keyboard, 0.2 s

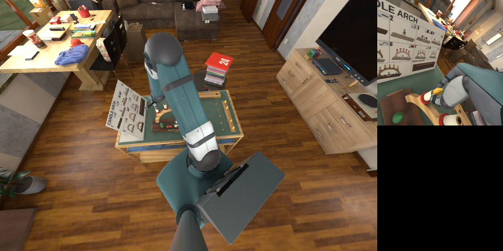R -235 710 562, 0 100 0, -54 0 84, 10, tips 16 29 124, 16 63 125, 7 45 69. Base. Camera 1709, 0 87 50, 100 0 0

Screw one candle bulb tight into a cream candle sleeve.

> x2 thumb -10 3 0 index 9 -3 0
